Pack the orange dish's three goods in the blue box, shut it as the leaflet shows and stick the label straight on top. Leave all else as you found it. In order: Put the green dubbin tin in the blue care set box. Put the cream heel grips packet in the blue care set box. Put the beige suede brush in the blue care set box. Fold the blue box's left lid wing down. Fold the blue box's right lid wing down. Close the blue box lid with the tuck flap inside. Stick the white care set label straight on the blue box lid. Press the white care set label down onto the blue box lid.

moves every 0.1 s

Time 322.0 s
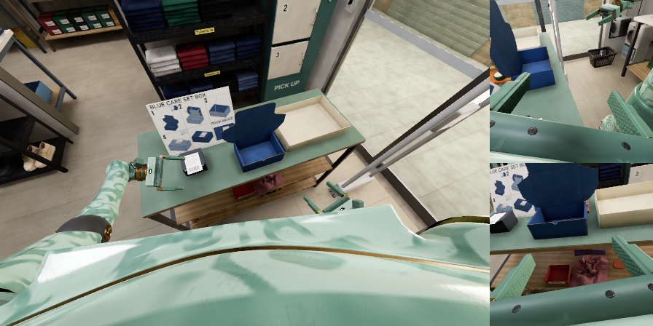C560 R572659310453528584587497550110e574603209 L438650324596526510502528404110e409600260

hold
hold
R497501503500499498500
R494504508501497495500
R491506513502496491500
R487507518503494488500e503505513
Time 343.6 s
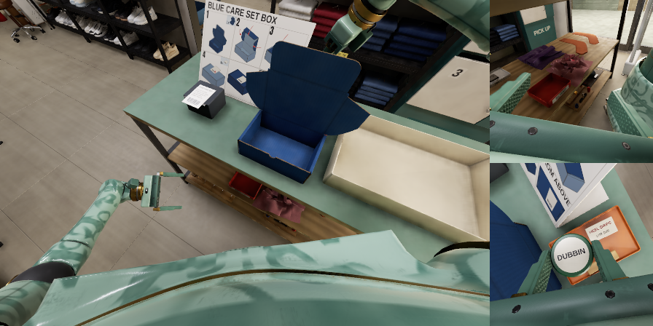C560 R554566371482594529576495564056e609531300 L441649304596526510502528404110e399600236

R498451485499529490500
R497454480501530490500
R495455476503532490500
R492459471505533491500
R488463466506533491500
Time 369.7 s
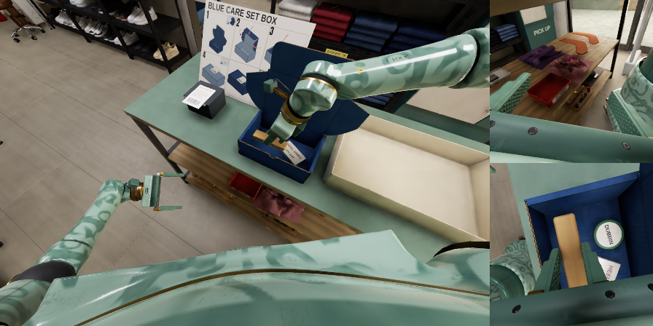C560 R518604330471594517549500587029e601527305 L441649304596526510502528404110e399600236

R500534499
R500531499
R501524500
R501516500
R500508499
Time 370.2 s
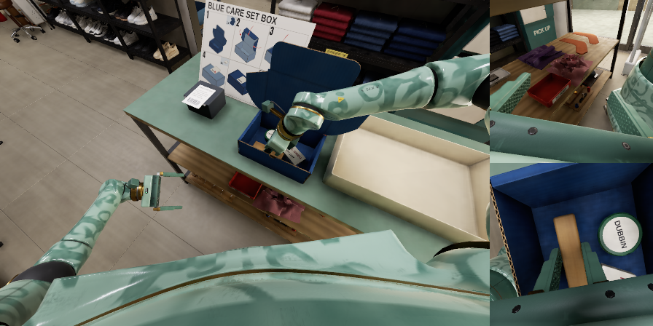C560 R518618330471594517550500587029e599536307 L441649304596526510502528404110e399600236

R500502499500500500510
hold
hold
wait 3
R500498500 L500498500
R500495500e501498498 L500495500e498495500
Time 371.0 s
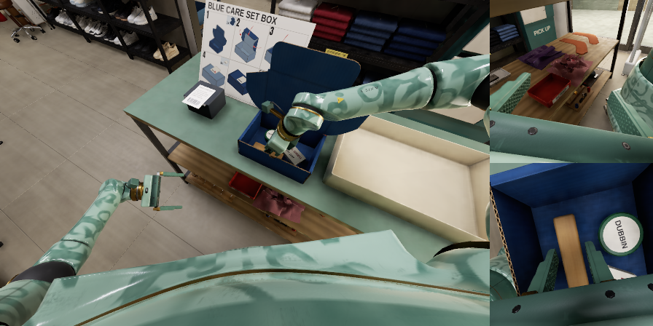C560 R518618330471594517550500587039e599537307 L441649305596526510502528404110e399601236

R500490499e502497496 L500490500e497489500
R500485499e502494494 L500485500e499484501
R500481500e502490493 L500481499e500480501
R500478500e502486492 L500478499e500477500
R500475499501500500500e502484492 L500475499e498477499
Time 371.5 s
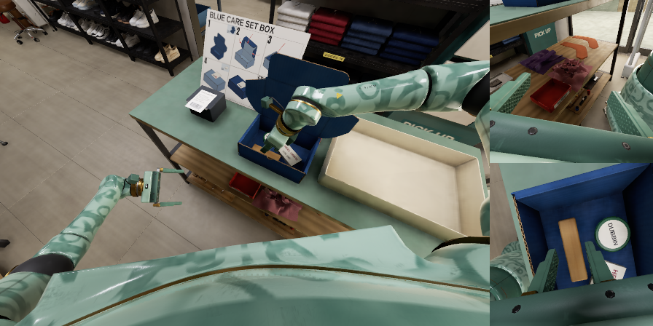C560 R518616334471594517550500587039e600541308 L440648308596526510502528404110e398600240

R500475499e502483493 L500475500501500500500e499477499
R500477499e501483494 L501477500e500478500
R500480500e500484494 L501480500e502479501
R500481500e500484495 L499481499e502479501
R500480500e500483495 L500479499e502479501
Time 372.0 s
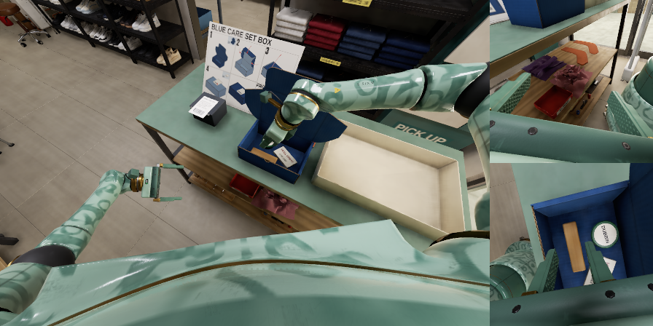C560 R517616338471594518549499587039e599543308 L440647313596526510502529404110e397599244

R500479499e500483495 L500479499e502479501
R500480500e500483495 L500481500e503479502
R500480500e500482496 L501480500e502479502
R500480500e500482496 L501480500e502479501
R500481499e500483496 L500480500e503479501
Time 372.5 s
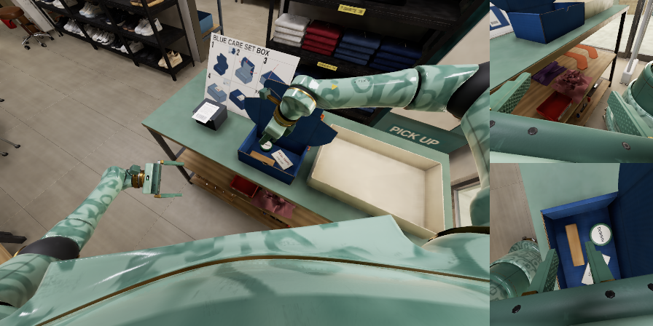C560 R517616342471594518550499587039e599545309 L440647316596526510502529404110e398599248

R500480499e500483496 L500480499e502479501
R500480500e500482496 L499480499e502479501
R501480500e500482496 L499480500e502479501
R501481500e500483496 L500481500e503480502
R500480500e499483497 L501480500e503479502
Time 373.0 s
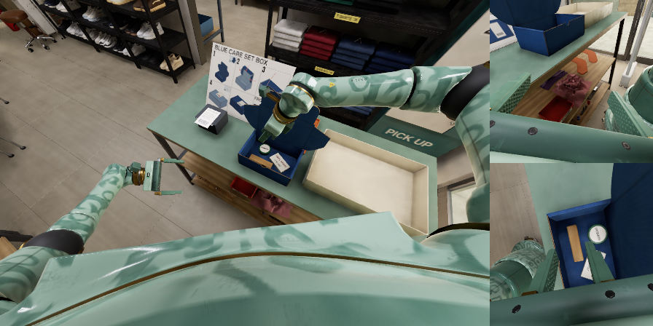C560 R516616344471594518549499587039e598546310 L439648319596526510502529404110e399598252

R500479499499500500500e499482497 L501479500499500500500e502478501
R500480499e499483497 L500480499e502479501
R500481500e500483497 L500481499e503480501
R500479500e500482497 L500480500e502479500
R500480499e500484497 L500480499e502480501
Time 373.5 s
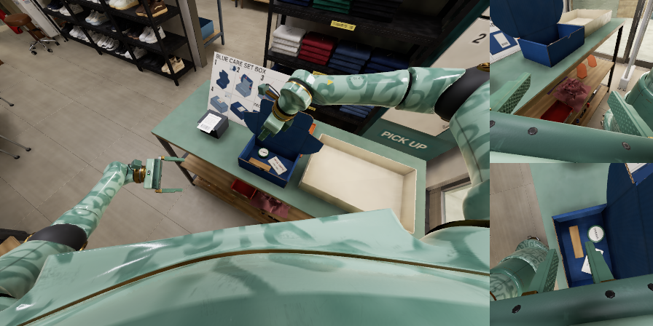C560 R516616347471594517549500587039e597548311 L439648321596526510502528404110e400598255

R500481500e500484497 L500480499e503480501
R500483500e499485497 L500483499e504480503
R500486499e499486497 L500486500e506480506
R500490499e500491498 L501490500e505485505
R500495500e500498498 L500495500e502493502
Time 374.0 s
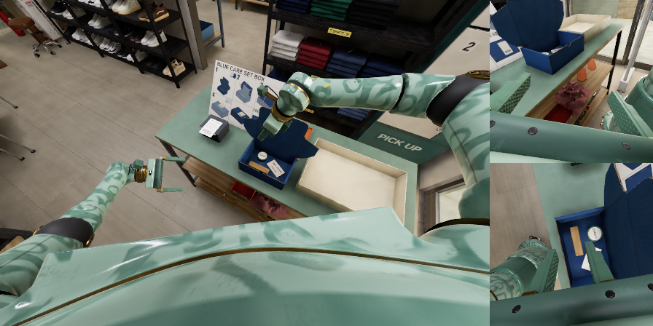C560 R516619348471594517549500587039e597550311 L439650322596526510502528404110e402597258

hold
hold
hold
hold
B500500499
B501502491
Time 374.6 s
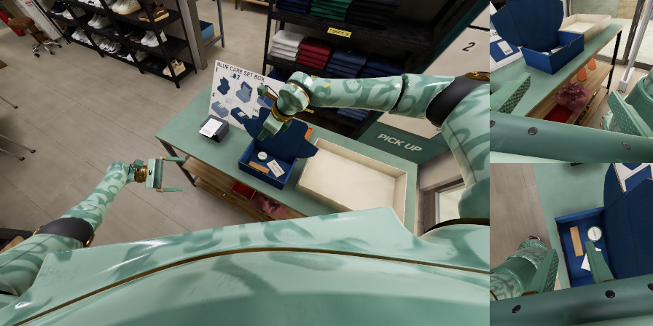C560 R516618348471594517549500587039e597550310 L439650322596526510502528404110e402597258

B504506479
B506510465
B507512453
B510515442
B511517434
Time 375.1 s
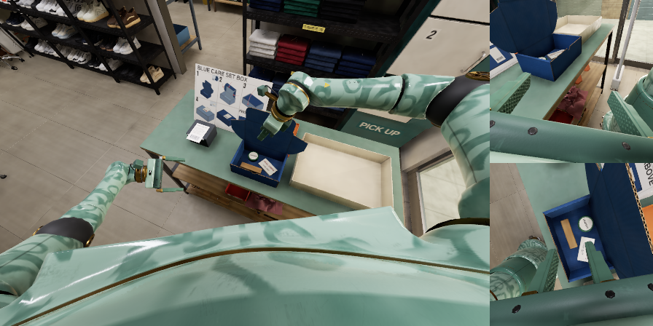C560 R516618348471594517549500587039e597550311 L439650322596526510502528404110e402597258

B512518431
B513518429
B512518430
B511517434
B510515441
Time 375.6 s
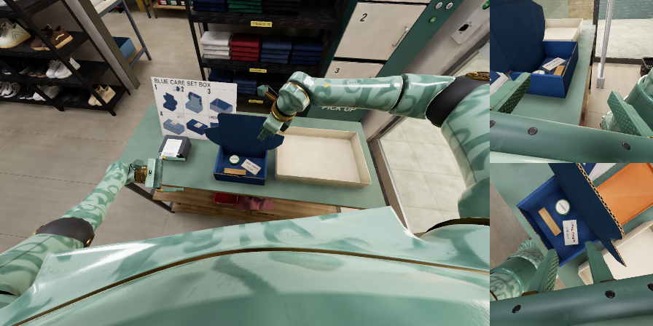C560 R516618348471594517549500587039e597550310 L439650322596526510502528404110e402597258

B508513450
B506511461
B504507475
B502503489
hold
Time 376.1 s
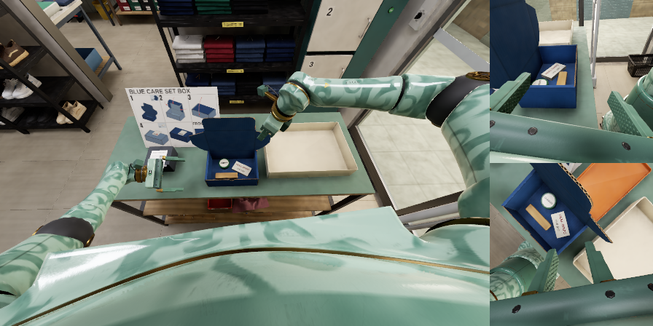C560 R516618348471594517549500587039e597550310 L439650322596526510502528404110e402597258

hold
hold
hold
hold
R499500499499500501500
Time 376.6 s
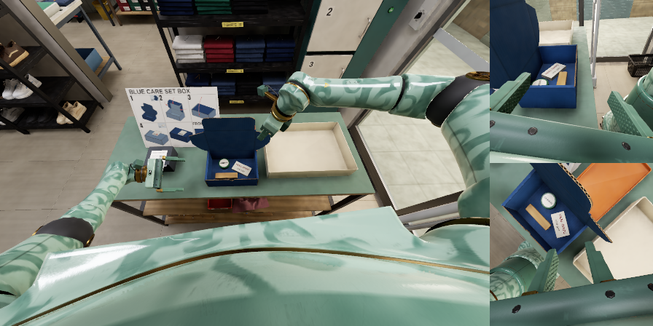C560 R516618348471594517549500587039e597550310 L439650322596526510502528404110e402597258

R497499497498500502500
R495499495498500503500
R493498494496499505500
R491497492495499507500e502500499
R489496492494500508500e502499499
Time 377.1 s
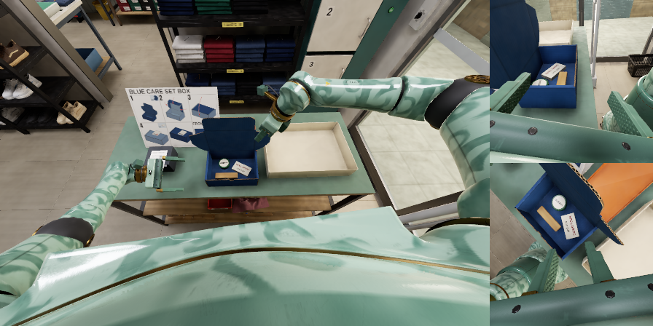C560 R513618345463592511548509587039e597551310 L439650322596526510502528404110e402597258

R487494491493500510500e501501499
R484492490492500512500e502503498
R483490491492501514500e503502498
R482487493492503515500e504503497
R481484495491504517500e503505497
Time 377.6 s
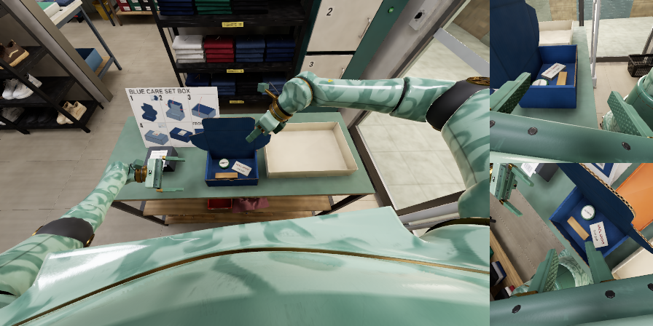C560 R504613341443582499545533583039e598552309 L439650322596526510502528404110e402597258

R480480498491505518500e503505497
R480476502491507519500e503504497
R482474506491508520500e504504496
R485472512491511521500e504505496
R488471518492514521500e504506496
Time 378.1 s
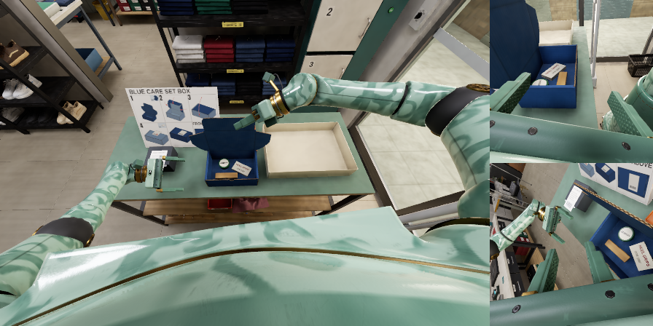C560 R493600343417556498539562568039e600554308 L439650322596526510502528404110e402597258

R492470525492516521500e504507495
R498471531491518520500e504506495
R505473537491521519500e505506495
R511478541490523518500e505506495
R518484543489524516500e504506495
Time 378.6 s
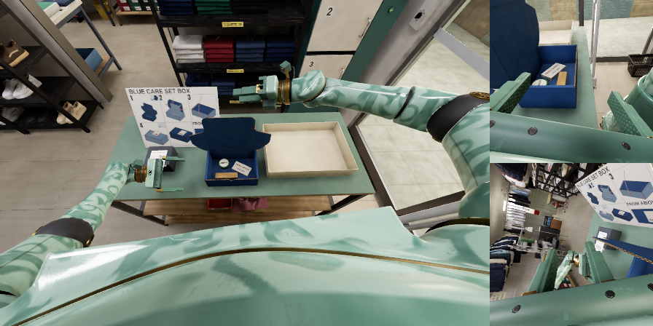C560 R493585362406524524533585542039e602556306 L439650322596526510502528404110e402597258

R525491545488526513500e504505495
R531498545487527510500e505506494
R535507542486527508500
R539514538484526506500e504507494
R542522532482525504500e504505495
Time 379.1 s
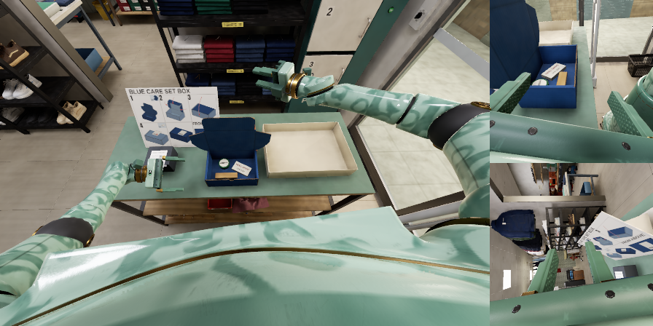C560 R510586385423519561527596503039e604559303 L439650322596526510502528404110e402597258

R546530527478525503500e505505494
R544535517477523502500e504506494
R540537508476520501500e504505494
R536539500475516500500e503505495
R532540492475513500500e503504496
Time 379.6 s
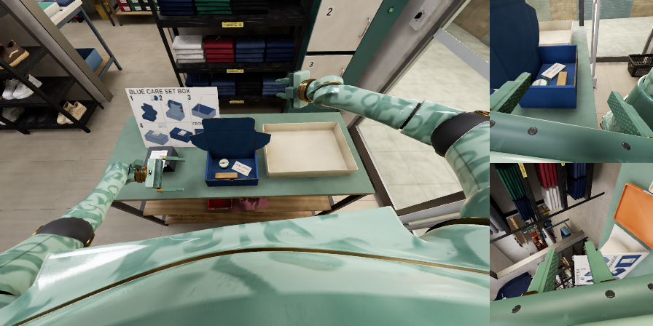C560 R533605393451549572516587452039e606562300 L439650322596526510502528404110e402597258

R528540485474511501500e503504496
R522536480475508501500e502504496
R517533476475506502500e502503497
R512528473476504504500e502503497
R508523471477502505500e502503497
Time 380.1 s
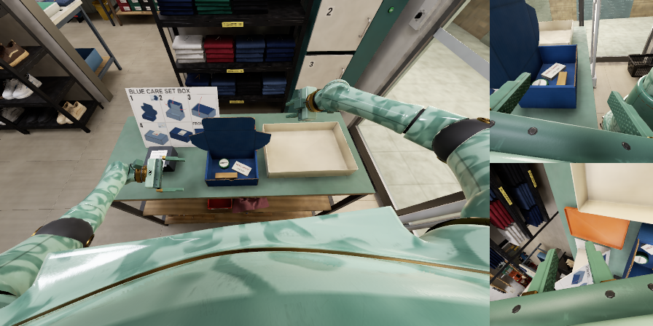C560 R545624382457576548504555417039e608564297 L439650322596526510502528404110e402597258

R504518470479501506500e502502497
R501512471481500507500e502502497
R499508473482498507500
R497505475484498508500
R496501478486498508500
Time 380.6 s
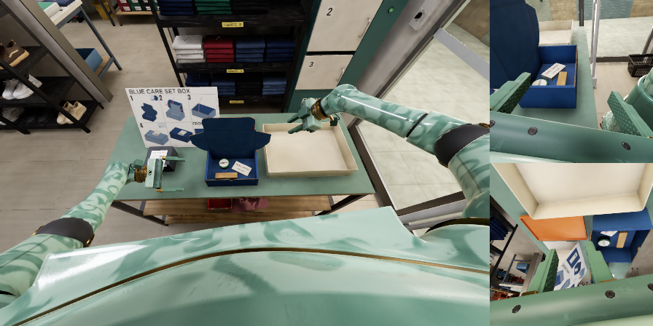C560 R545631367447582519499522403039e609565296 L439650322596526510502528404110e402597258

R496498480488497508500
R496497482490497508500
R496496485492498507500
R496495489493498506500
R497496491494498505500
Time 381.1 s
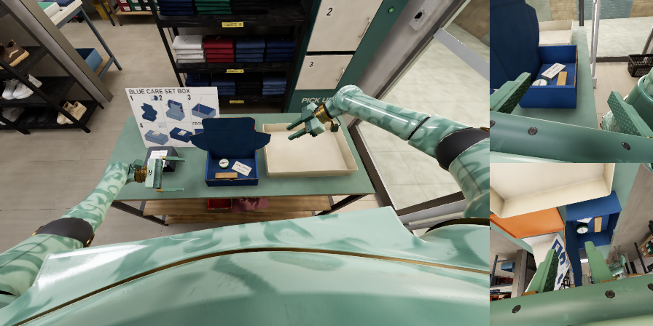C560 R543630358435576502502504400039e609566294 L439650322596526510502528404110e402597258

R498497493496499504500
R499498495498499503500
R499498497
R499499499499500501500
hold
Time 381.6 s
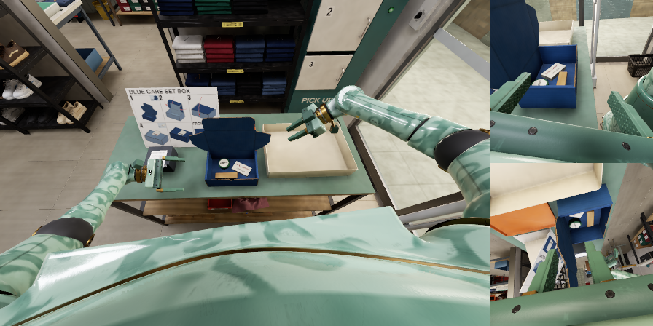C560 R542629356432573498503500400039e609567294 L439650322596526510502528404110e402597258

hold
R499501501500500500494 L500499500501501501495
R491509510501500500500 L500498504509503503500
R482517520501500500497 L500497508517506506492
R477522522 L499496512523509509500
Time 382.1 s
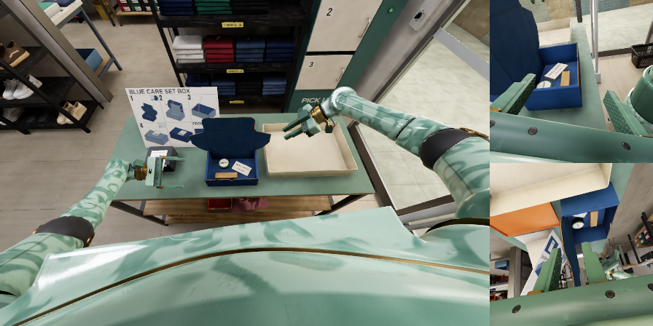C560 R538633360431573498503500400030e603570298 L438649324595529509496541409097e402596259

R477521518500500499500 L499495515528512511491
R486513509 L499492515529514512500
R496504502 L499491515529514511491
L498490515528515511500
L498490516528516511491
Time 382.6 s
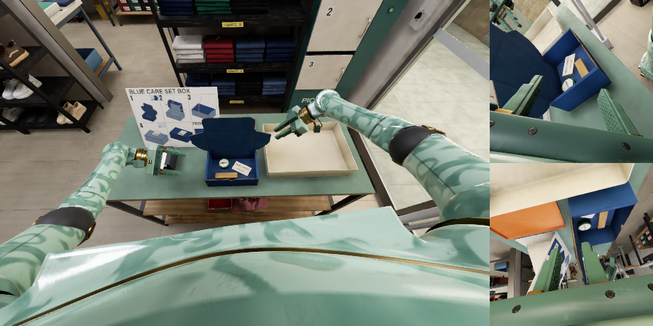C560 R532639365432573498504500400030e593574302 L438645333589545505464578448079e402594264

L498489516527517511500
L498489516527518510490
L498488516526518510500
L499487516526519510490
L499486516525520510500
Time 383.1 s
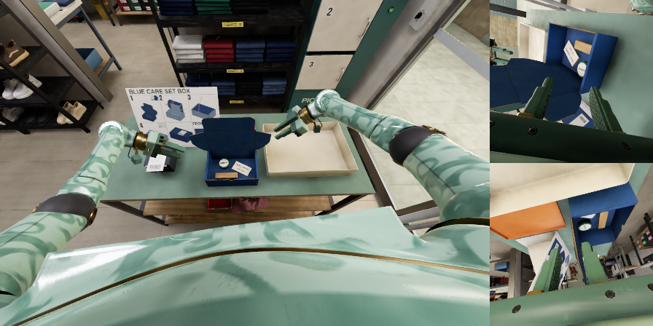C560 R532639365432573498504500400030e593574302 L437639342580560503440580509050e403590270

L499487516524521510488
L500487517524522511500
L501487517523523510492
L501487517523524510500
L501489517522524510500
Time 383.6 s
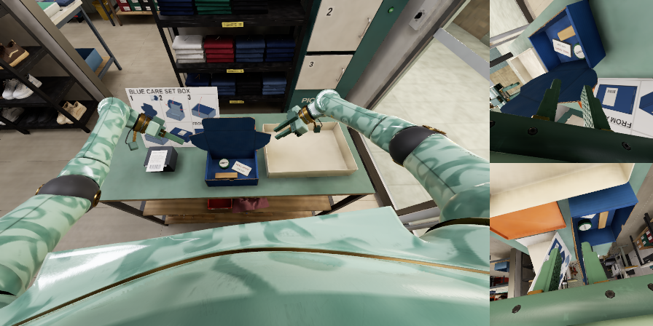C560 R532639365432573498503500400030e593573302 L437632351568573501444551566030e406584279

L503491516521525510500
L504493516520525511500
L505496515519526511500
L505500514518526511500
L506505511515523509500
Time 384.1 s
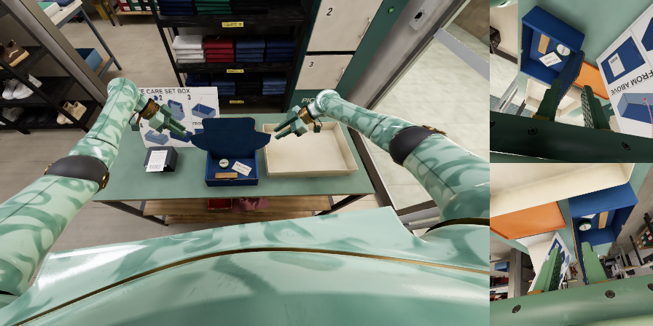C560 R532639365432573498503500400030e593573302 L439629360553585501480511597030e413578287

L506507507511518508500
L503505503506510505500
hold
hold
hold
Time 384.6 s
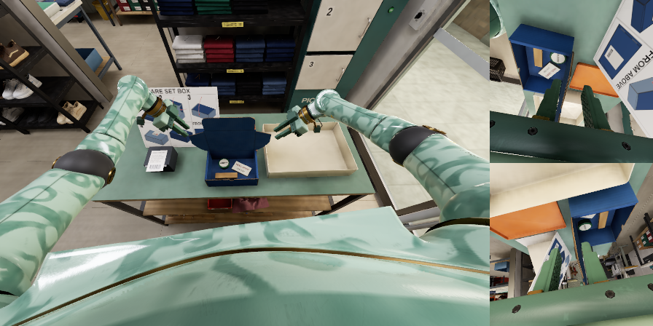C560 R532639365432573498504500400030e593573302 L440631362547588501497500600030e416577289

R491508497 L506510498
R483516494500501500500 L512521497501501500500
R479521495 L514525498
R480520497500501500486 L513523500500500500486
R488512499 L507514500
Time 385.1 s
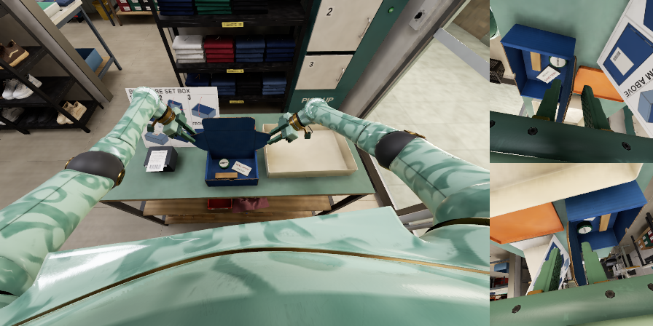C560 R524647363432573498503500400022e587578302 L446642362547588501498500600030e421579290

hold
hold
R500499499500500500484 L500499499500500500484
Re500496502
R500500499500501500500 L500499500500498500500
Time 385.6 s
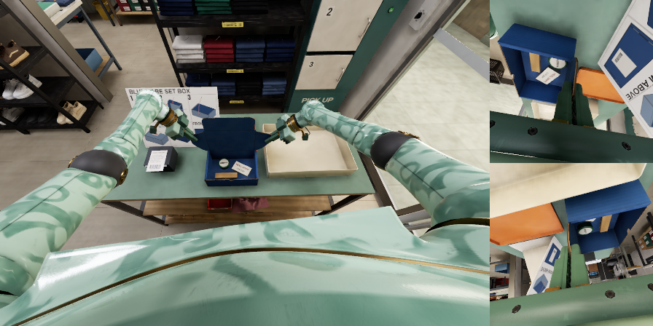C560 R523648363432573498502500400002e586578303 L446643362547588501498500600002e421579290

R500500496500508499500 L500500497500491500500
R500501493500516499500 L500500493500483500500
R500501490501521500500 L502500490500480500500
R499501489500522500500 L503501491500478500500
R498502490500522500500 L503501492499478500500
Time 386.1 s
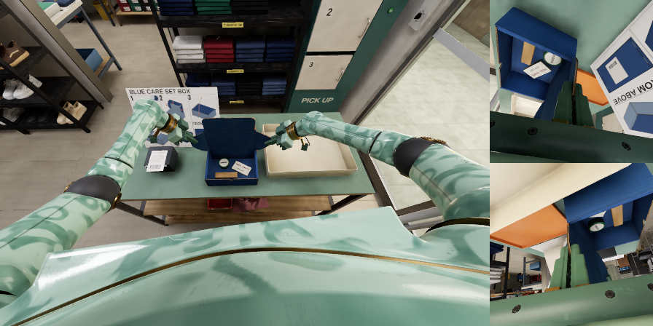C560 R523648360435574519472501404002e598577297 L447643359545588516468499595002e414590278

R497502491499521500500 L503501492499479500500
R496502490499520500500 L504502492499478500500
R495503489499520500500e504518483 L505502493499478500500
R494503490499521501500 L506502493499479500500
R492504490499525501500 L507502493499475500500
